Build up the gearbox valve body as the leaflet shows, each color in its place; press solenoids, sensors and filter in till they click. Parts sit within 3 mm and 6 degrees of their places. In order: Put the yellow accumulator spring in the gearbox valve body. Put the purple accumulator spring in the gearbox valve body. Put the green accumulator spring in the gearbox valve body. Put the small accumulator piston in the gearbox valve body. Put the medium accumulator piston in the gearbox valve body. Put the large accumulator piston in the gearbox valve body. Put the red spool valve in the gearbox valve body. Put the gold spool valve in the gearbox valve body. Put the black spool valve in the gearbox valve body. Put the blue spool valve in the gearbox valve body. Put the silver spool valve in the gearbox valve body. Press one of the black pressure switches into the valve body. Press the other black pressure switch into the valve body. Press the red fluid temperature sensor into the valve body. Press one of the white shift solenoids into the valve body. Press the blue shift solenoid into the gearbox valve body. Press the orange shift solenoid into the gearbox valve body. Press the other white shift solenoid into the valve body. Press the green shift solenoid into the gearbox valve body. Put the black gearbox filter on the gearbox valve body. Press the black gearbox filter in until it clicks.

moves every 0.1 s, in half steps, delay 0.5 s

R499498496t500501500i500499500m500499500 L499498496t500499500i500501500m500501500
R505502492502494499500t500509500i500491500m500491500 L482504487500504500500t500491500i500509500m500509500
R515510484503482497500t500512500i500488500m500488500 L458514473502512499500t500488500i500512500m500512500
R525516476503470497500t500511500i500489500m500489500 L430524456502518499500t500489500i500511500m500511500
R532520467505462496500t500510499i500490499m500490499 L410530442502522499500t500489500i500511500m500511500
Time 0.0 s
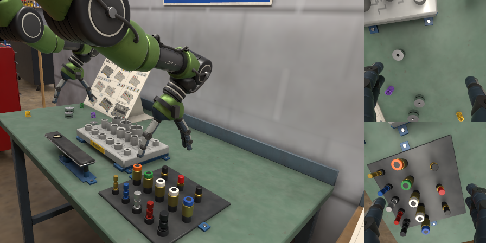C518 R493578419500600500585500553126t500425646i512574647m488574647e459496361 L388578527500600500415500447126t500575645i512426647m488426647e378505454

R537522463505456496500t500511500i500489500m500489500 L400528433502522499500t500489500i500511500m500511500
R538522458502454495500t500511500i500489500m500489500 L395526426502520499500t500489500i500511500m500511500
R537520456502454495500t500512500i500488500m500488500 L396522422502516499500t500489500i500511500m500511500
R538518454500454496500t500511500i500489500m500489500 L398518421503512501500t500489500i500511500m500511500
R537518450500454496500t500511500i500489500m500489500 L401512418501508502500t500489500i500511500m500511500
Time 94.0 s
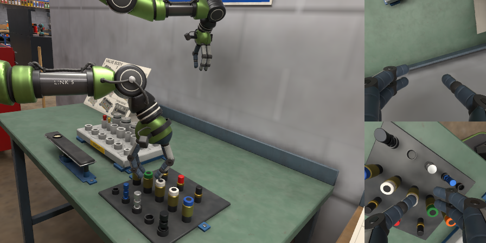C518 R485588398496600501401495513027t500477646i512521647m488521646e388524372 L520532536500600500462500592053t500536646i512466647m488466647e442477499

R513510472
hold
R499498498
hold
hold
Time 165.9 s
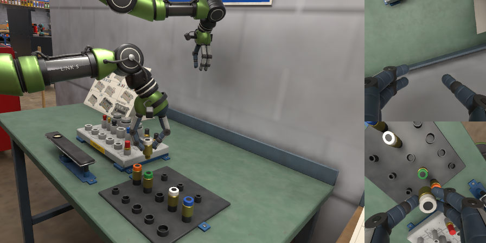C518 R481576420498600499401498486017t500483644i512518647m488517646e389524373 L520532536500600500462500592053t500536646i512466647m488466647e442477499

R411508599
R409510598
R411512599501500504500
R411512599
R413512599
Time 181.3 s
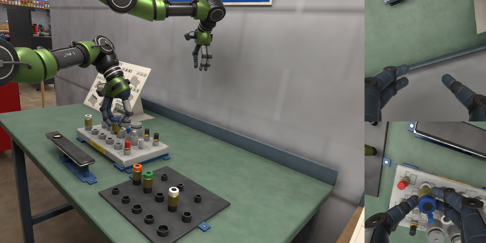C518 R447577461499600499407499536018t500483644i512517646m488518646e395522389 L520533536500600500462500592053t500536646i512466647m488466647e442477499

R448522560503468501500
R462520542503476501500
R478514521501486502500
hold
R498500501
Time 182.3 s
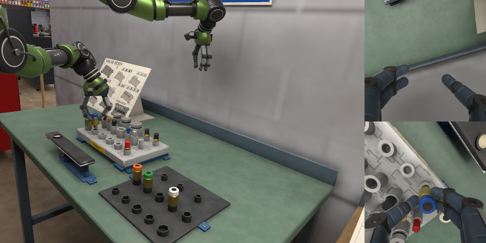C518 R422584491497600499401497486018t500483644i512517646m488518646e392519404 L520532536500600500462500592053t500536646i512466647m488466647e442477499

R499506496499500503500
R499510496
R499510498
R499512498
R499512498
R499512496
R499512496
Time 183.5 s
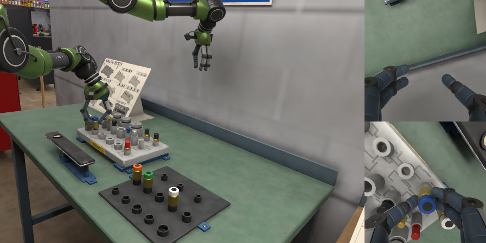C518 R422588490495600498401495486018t500483644i512517646m488518646e393518405 L520532536500600500462500592053t500536646i512466647m488466647e442477499

R499522496
R499518496
R499512496t500520491i500482494
R499506496
R499502496
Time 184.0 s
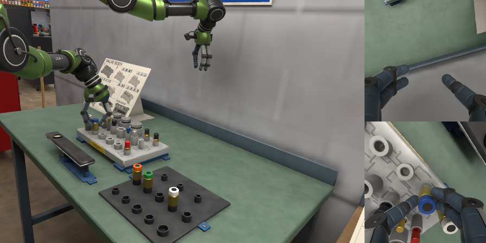C518 R422590491496600498401495486017t500483644i512517646m488517646e393518405 L520532536500600500462500592053t500536646i512466647m488466647e442477499

R499498496
R497492497
R497490497
hold
hold
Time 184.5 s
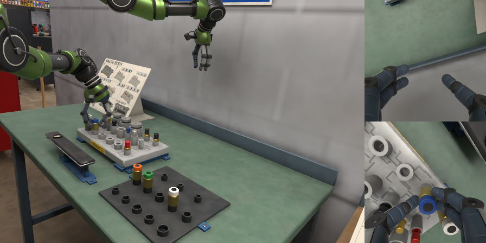C518 R423590490496600499401495486017t500483644i512518646m488518646e393518405 L520532536500600500462500592053t500536646i512466647m488466647e442476499

hold
R497498497
hold
hold
hold
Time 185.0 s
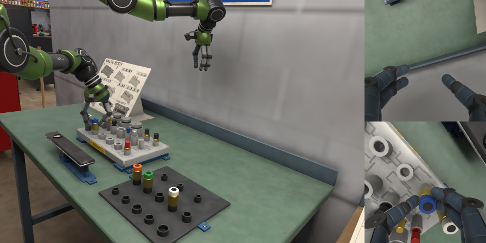C518 R423590490495600498401495486017t500483644i512518647m488518646e393518405 L520533536500600499462501592053t500536646i512466647m488466647e442477499

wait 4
Rt500515494i500487495m500488496
Rt500504499i500496499m500496499
Rt500499500i500501500m500501500
Rt500498500i500502500m500502500
R499500498t500497500i500503500m500504500
R499500498t500496500i500505500m500504500
Rt500493500i500507500m500506500
Rt500495501i500505500m500504500
Rm500503500
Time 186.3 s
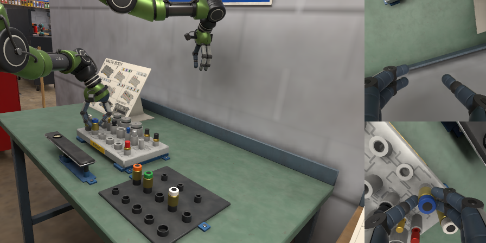C518 R422589490496600498401495486021t500481645i512519647m488519646e393518405 L520532536500600500462500592053t500536646i512466647m488466647e442477499

hold
R499492496
R499470496
R500448496
R508442486t500499500
R519450471
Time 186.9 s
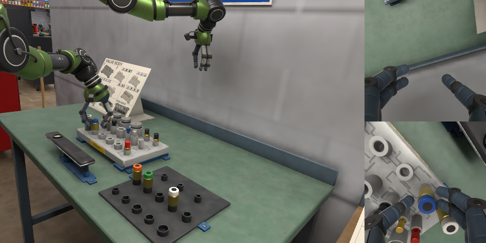C518 R422590490495600498401495486034t500474645i512526647m488525647e393518405 L520533536500600500462500592053t500536646i512466647m488466647e442477499

R538464443502500499500
R556476421
R568490402501500497500
R574498395500500496500
R576504395
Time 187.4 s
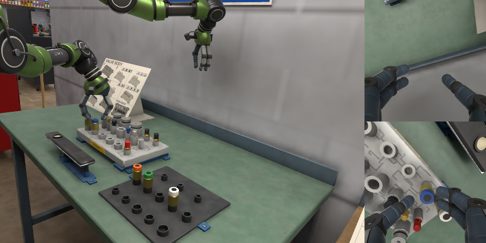C518 R423582489496600498401495486035t500473646i512526647m488526647e392519403 L520533536500600500462500592053t500536646i512466647m488466647e442477499

R576510395500500496500
R576514395
R576518395501500497500
R575520397
R575520397
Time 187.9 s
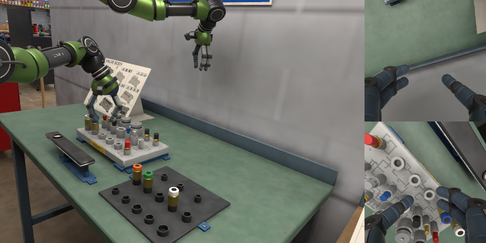C518 R437578472497600500401497486036t500473646i512526647m488526647e393523389 L520532536500600500462500592053t500536646i512466647m488466647e442477499

R575522397500500500500
R575524397
R574524400
R567526406498500501500
R555526424
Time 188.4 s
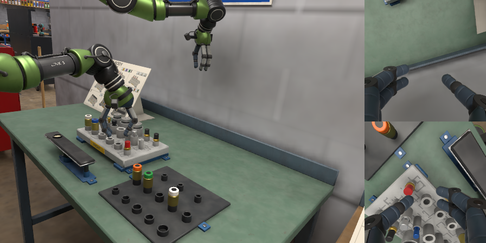C518 R454582449497600500401498486036t500473646i512526647m488526647e389524376 L520532536500600500462500592053t500536646i512466647m488466647e442477499

R541524444
R522516468
hold
hold
hold
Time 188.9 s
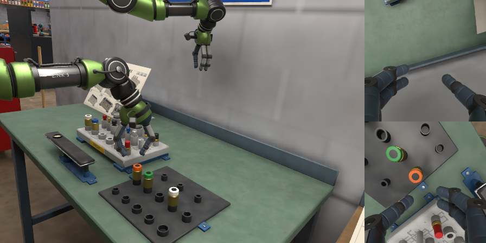C518 R470587428496600500401496486036t500473646i512526647m488526647e387524372 L520532536500600500462500592053t500536646i512466647m488466647e442477499

R497498499
hold
R497510499
R497526499
R497540499
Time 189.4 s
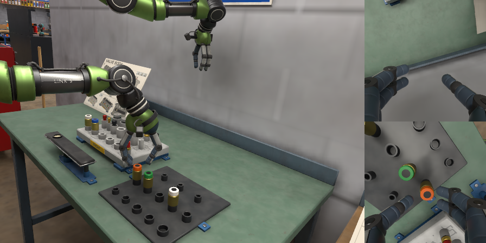C518 R474590423496600500401496486036t500473646i512526647m488526647e387524372 L520532536500600500462500592053t500536646i512466647m488466647e442477499

R497544499
R497536499
hold
hold
Rt500501500i500499500m500499500
Rt500505500i500494500m500495500
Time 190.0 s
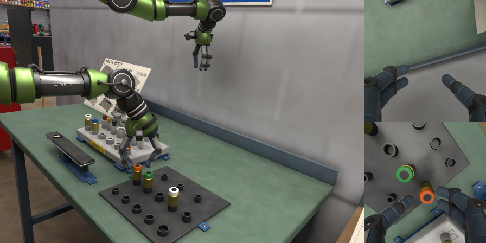C518 R474594423496600500401496486036t500473646i512526647m488526647e387524372 L520532536500600500462500592053t500536646i512466647m488466647e442477499

hold
Rt500505500i500494500m500495500
Rt500505500i500494500m500495500
Rt500505500i500494500m500495500
Rt500505500i500499500m500495500
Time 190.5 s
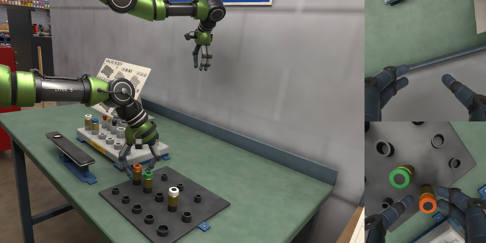C518 R474598423496600500401496486035t500473646i512525647m488526647e388524373 L520532536500600500462500592053t500536646i512466647m488466647e442477499

Rt500501500i500498499m500499500
Rt500510496i500491496m500493497
Rt500518492i500483494m500486495
Rt500520491i500483494m500485494
R498486501i500483493m500485494
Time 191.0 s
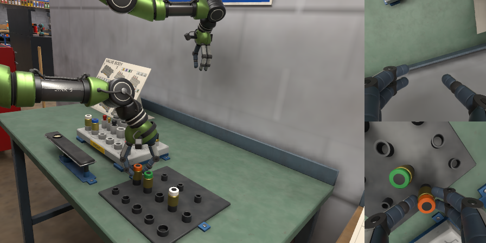C518 R474598423496600500401496486022t500480646i512519647m488519647e388524373 L520532536500600500462500592053t500536646i512466647m488466647e442477499

R498468501i500482493m500484494
R490454508t500519492
R479452518t500519491
R459454539499500498500t500521490i500481492m500483493
R441458558501500497500i500480492
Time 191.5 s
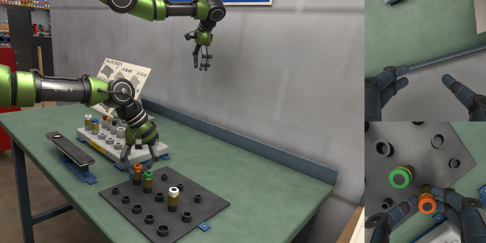C518 R474599423496600500401496486018t500482645i512518647m488518646e388524373 L520532536500600500462500592053t500536646i512466647m488466647e442477499

R426460577m500485494
R419464586501500497500t500520491i500478491m500487495
R419470592
R422476595i500476490m500489496
R426480598
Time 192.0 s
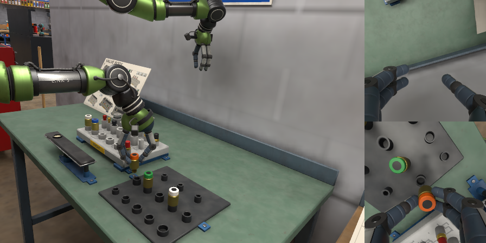C518 R470590427497600500401497486017t500483644i512519647m488516646e386524371 L520532536500600500462500592053t500536646i512466647m488466647e442477499

R427482602
R430486605
R433490606501500502500
R437494605
R440500602500500504500
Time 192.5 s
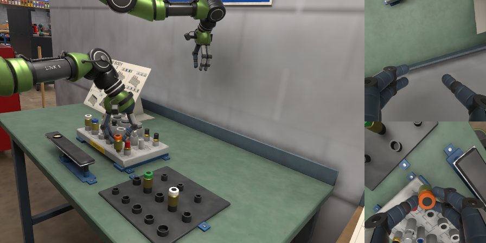C518 R453583446499600500401499486016t500483644i512519647m488514645e387524372 L520532536500600500462500592053t500536646i512466647m488466647e442477499

R448504588
R459510567
R474510540
R485506518
hold
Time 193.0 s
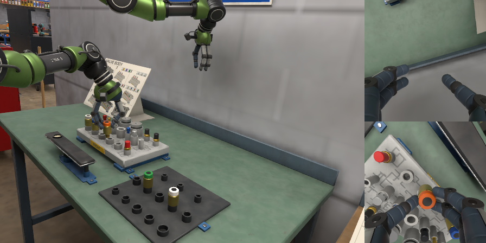C518 R439581469499600500401499486016t500483644i512519647m488514645e392524384 L520532536500600500462500592053t500536646i512466647m488466647e442477499

R497498499503500501500
hold
hold
R499500498498500501500i500475489m500490496
R499500503493500503500
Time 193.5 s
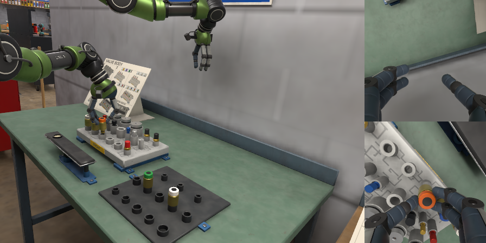C518 R432583481497600499401497486016t500483644i512519647m488514645e393521395 L520533536500600500462500592053t500536646i512466647m488466647e442477499

R498500505486500503500
R498500505488500502500
R498502501
R499506498
R499508496
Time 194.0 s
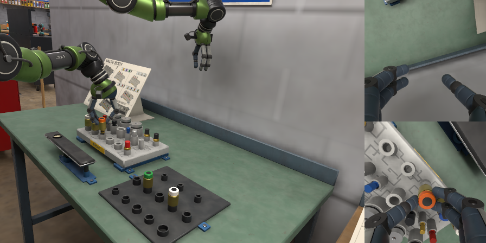C518 R432583481497600499401496486016t500483644i512519647m488514645e393521395 L520533536500600500462500592053t500536646i512466647m488466647e442477499

R499510496
R497512497
R497512499
R497512499
R499512498
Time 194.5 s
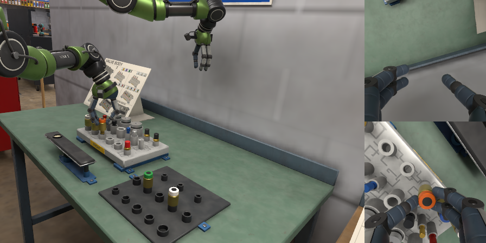C518 R432584482495600493401494486016t500483644i512519647m488514645e394520400 L520533536500600500462501592053t500536646i512466647m488466647e442477499

R499512498m500491497
R499512496
R499512496
R499518496
R499522496
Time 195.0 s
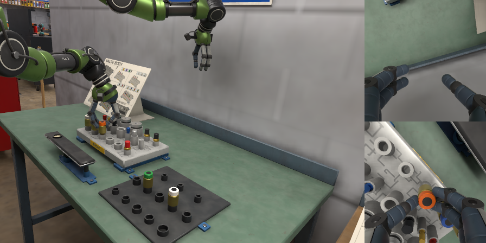C518 R432587482495600493401494486016t500483644i512519647m488514645e395520400 L520533536500600500462500592053t500536646i512466647m488466647e442477499

hold
R499516496i500478492m500487495
R497510497
R497506497
R497500497
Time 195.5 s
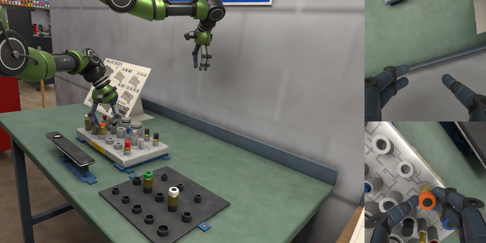C518 R432589482495600494401494486016t500484644i512520647m488514645e395519401 L520532536500600500462500592053t500536646i512466647m488466647e442477499

R497496497
R497492497
hold
hold
hold
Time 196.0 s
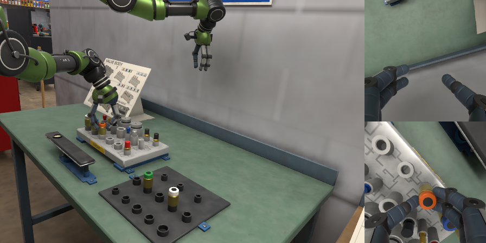C518 R432589482495600493401494486016t500484643i512520647m488514645e395520401 L520533536500600500462500592053t500536646i512466647m488466647e442476499

R497498497
hold
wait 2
Rt500513495i500487496m500492497
Rt500502499i500498499m500499499
Rt500499500i500501500m500501500
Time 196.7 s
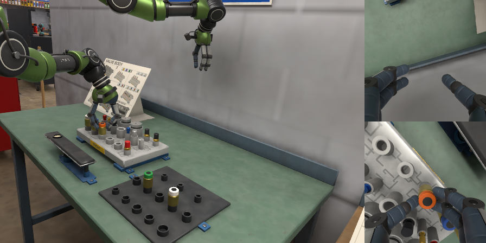C518 R432588482495600493401494486016t500484644i512520647m488514645e395520400 L520532536500600500462500592053t500536646i512466647m488466647e442477499

Rt500498500i500502500m500503500
Rt500497500i500503500m500504500
Rt500494500i500506499m500509500
Rt500492501i500504500m500510501
Rt500494501i500503500m500508501
Rt500497501m500504501
hold
R499488498i500500499
R499464498
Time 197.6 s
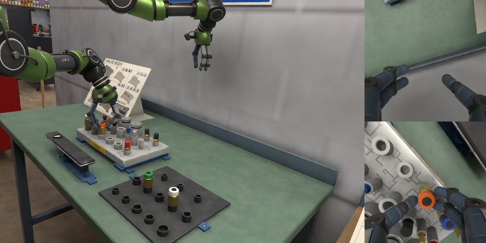C518 R432588482495600493401494486025t500479644i512524647m488518645e394520400 L520532536500600500462500592053t500536646i512466647m488466647e442477499

R504446492
R510446481
R525458463502502499500
R546472436504504499500
R563484412503506497500
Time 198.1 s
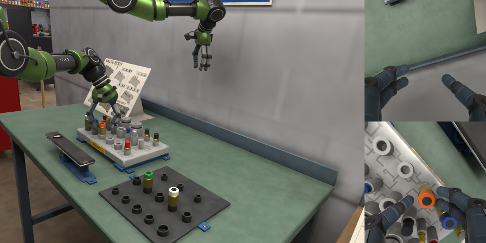C518 R432587482495600493401494486036t500473645i512526647m488526646e394520400 L520533536500600500462500592053t500536646i512466647m488466647e442477499

R575494399503508497500
R580500393503508497500
R580504393503508497500
R580508393503508497500
R580510393503506497500
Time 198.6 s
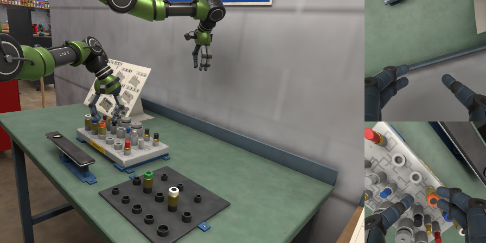C518 R437578475496600495401495487036t500473645i512526646m488526646e394521395 L520533536500600499462501592053t500536646i512466647m488466647e442477499

R580512393503506497500
R580512395503508497500
R580514395501508497500
R580514395501508497500
R582514394499508498500
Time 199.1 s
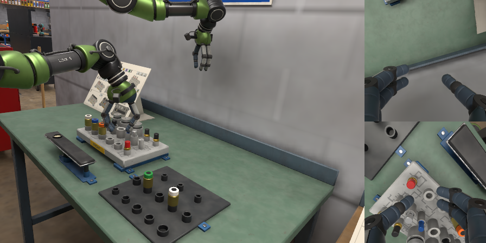C518 R455579452497600498400496493036t500473645i512526646m488526646e392524381 L520532536500600500462500592053t500536646i512466647m488466647e442477499

R582514394499508498500
R580514395499506498500
R580516395500506500500
R578516396500508500500
R577518398500508500500
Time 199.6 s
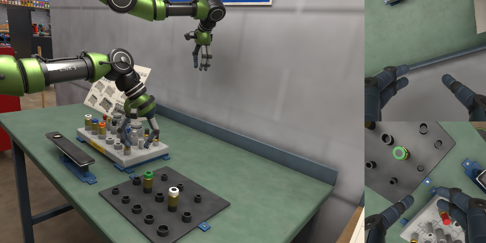C518 R473582430497600500400497498036t500473645i512526646m488526646e390524375 L520532536500600500462500592053t500536646i512466647m488466647e442477499

R570520408500506500500
R556522426500504500500
R538520447
R519512470
R506504487499502498500
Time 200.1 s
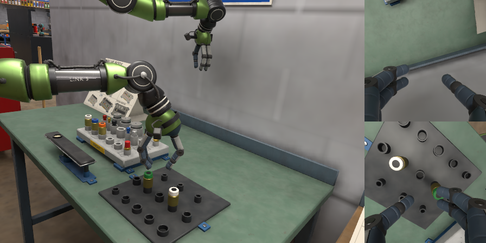C518 R491586407497600501400497504036t500473645i512526646m488526646e394524375 L520532536500600500462500592053t500536646i512466647m488466647e442477499

hold
hold
R498498501
hold
hold
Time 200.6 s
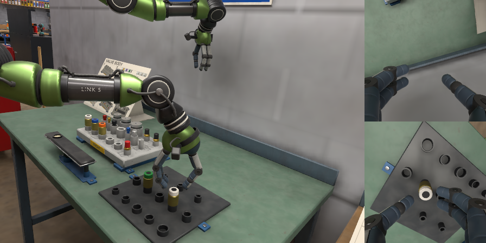C518 R501590395496600501400496506036t500473645i512526646m488526646e402523375 L520532536500600500462500592053t500536646i512466647m488466647e442477499

hold
R498498501
hold
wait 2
R498516501498500501500
R498534501
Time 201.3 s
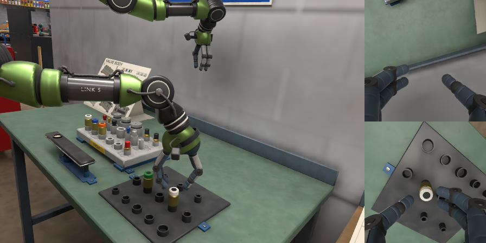C518 R501590395497600501400497507036t500473645i512526646m488526646e402523375 L520532536500600500462500592053t500536646i512466647m488466647e442477499

R498546501
R498544501
R498530501
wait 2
Rt500504500i500497500m500496500
Rt500505500i500496500m500495500
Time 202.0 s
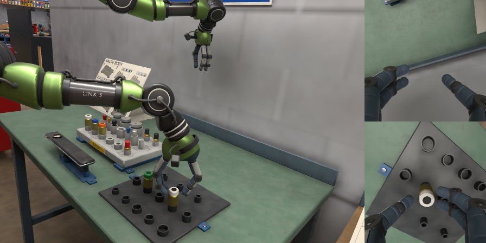C518 R501596395496600500400496507036t500473645i512526646m488526646e403523376 L520532536500600500462500592053t500536646i512466647m488466647e442477499

hold
Rt500505500i500496500m500495500
Rt500505500i500496500m500495500
Rt500505500
Rt500505500i500496500m500501500
Rt500499500i500499501m500501500
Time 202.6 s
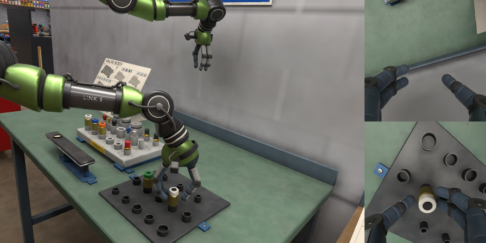C518 R501598395496600500400496507031t500476645i512524646m488523646e403523376 L520532536500600500462500592053t500536646i512466647m488466647e442477499

Rt500508497i500495499m500492498
Rt500516493i500488496m500485495
R497496499t500517493i500488495
R497476499i500488495
R497452503i500488496
R483434517500498500500
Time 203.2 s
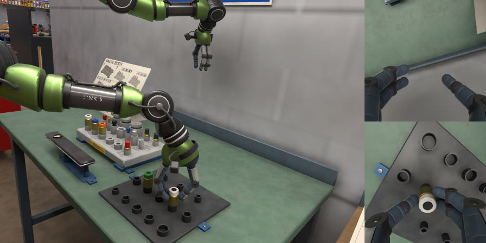C518 R501598395496600500400496507022t500481646i512520647m488520647e403523376 L520532536500600500462500592053t500536646i512466647m488466647e442477499

R466428534499496498500t500516493i500488496m500486495
R442432556499494498500t500519492i500486495m500484494
R427442572499492498500t500521491i500484494m500482493
R416456583500492500500t500521490i500483493m500481492
R411466587500492500500
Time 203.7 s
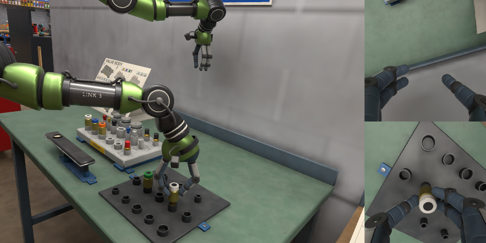C518 R501594395496600500400496507018t500483645i512519646m488519647e403523376 L520532536500600500462500592053t500536646i512466647m488466647e442477499

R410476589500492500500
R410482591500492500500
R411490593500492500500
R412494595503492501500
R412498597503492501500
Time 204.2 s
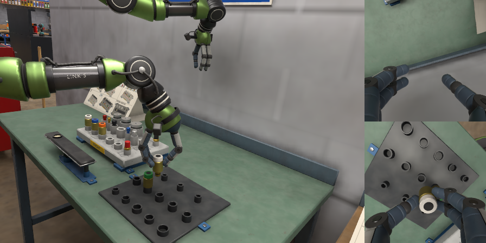C518 R488581409498600499400498502018t500484644i512519646m488518646e393524374 L520532536500600500462500592053t500536646i512466647m488466647e442477499

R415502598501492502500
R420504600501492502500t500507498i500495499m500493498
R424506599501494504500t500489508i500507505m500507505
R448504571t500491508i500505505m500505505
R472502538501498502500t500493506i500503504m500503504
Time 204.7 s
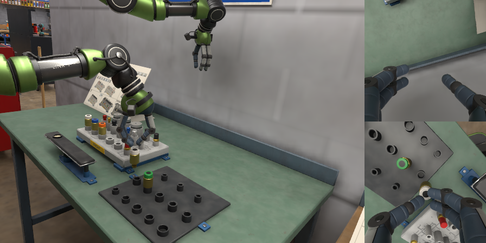C518 R469578429499600499400499496000t500497639i512508642m488508642e387524372 L520532536500600500462500592053t500536646i512466647m488466647e442477499

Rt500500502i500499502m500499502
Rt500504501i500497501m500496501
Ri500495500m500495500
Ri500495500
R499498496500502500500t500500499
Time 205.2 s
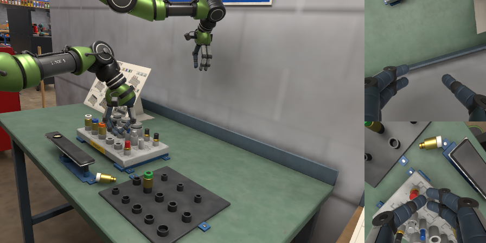C518 R454579449498600499400498492001t500492644i512511645m488510646e389524375 L520533536500600500462500592053t500536646i512466647m488466647e442477499

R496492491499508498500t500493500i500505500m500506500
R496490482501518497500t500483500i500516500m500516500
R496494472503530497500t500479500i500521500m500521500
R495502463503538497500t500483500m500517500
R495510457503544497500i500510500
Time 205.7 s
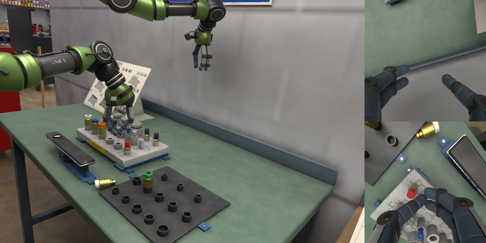C518 R453579449497600499400497491000t500494646i512506647m488506647e390524376 L520532536500600500462500592053t500536646i512466647m488466647e442477499

R494514455503544497500
R494516455503544497500
R494516455503546497500
R495518457503546497500
R495518457505546496500
